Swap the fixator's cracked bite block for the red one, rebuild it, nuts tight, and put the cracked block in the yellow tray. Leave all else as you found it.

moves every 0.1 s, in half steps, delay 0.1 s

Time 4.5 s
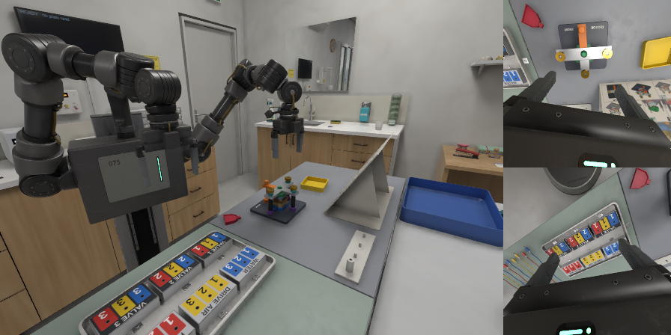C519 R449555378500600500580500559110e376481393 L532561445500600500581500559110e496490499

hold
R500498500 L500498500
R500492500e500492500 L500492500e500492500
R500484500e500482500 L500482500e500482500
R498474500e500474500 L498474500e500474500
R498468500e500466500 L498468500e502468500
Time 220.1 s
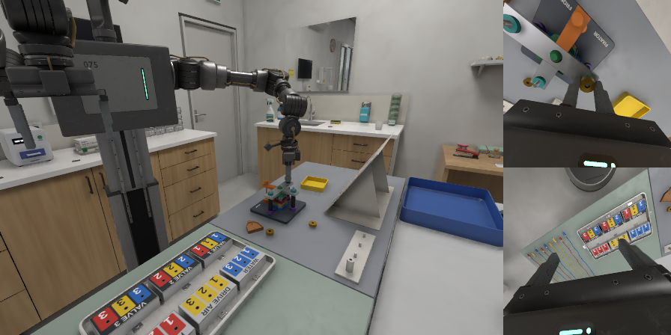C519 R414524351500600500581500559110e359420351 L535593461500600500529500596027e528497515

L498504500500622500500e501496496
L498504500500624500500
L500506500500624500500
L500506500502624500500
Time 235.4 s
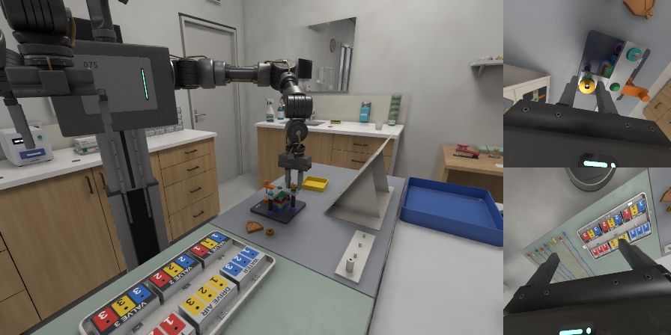C519 R414524351500600500581500559110e359420351 L537592439500600500407500536034e532491490

L500498500500376500500
L500502502500378500500
L500500500500376498500
L500500500500376498500
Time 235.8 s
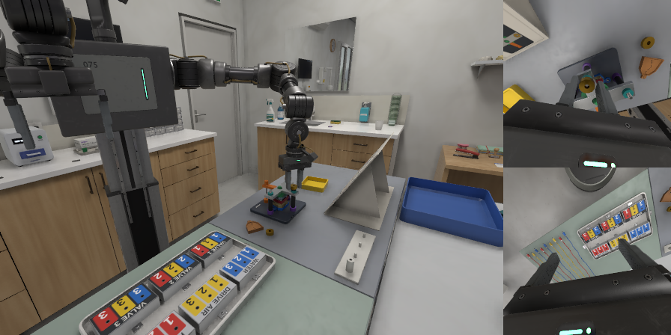C519 R414524351500600500581500559110e359420351 L537592439500600500414500450034e532493492

L498500500500376500500
L500500500500376500500e499508504
L500500500500376500500
L500500500500376500500
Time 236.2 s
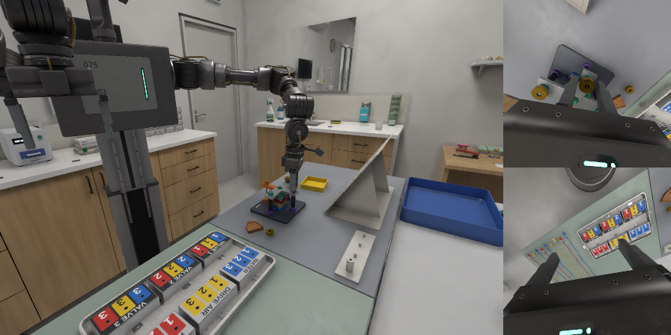C519 R414524351500600500580500559110e359420351 L537592439500600500486500401034e532496493

L498500500500376500500
L500498500500374500500
L500500500500376500500e500506502
L500500502500376500500
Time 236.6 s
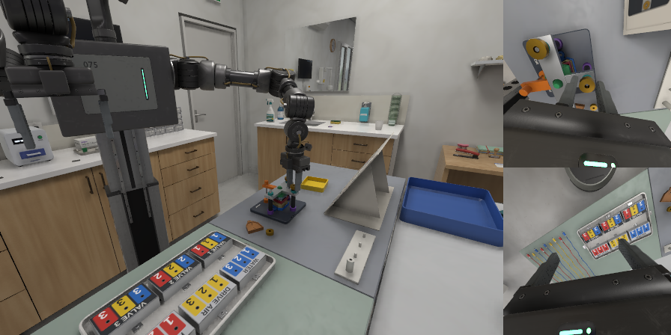C519 R414524351500600500581500559110e359420351 L537592439500600499568499427034e531498494

L498500500500376500500
L500500500500374500500
L500500500500376500500e498508498
L500500500500376500500
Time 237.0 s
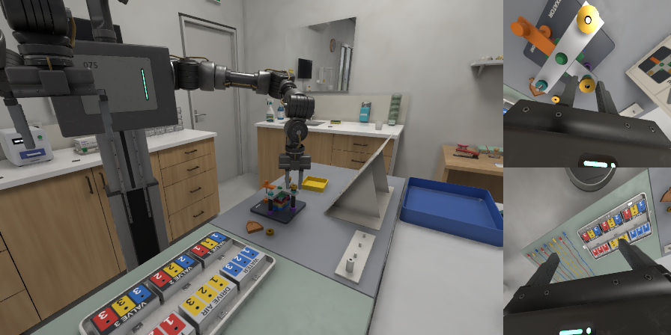C519 R414524351500600500581500559110e359420351 L537592439500600500600500508034e531500494

L500500500500376500500
L500500500500382500466
L498498500500412500500
L498498500500448500500e500500500
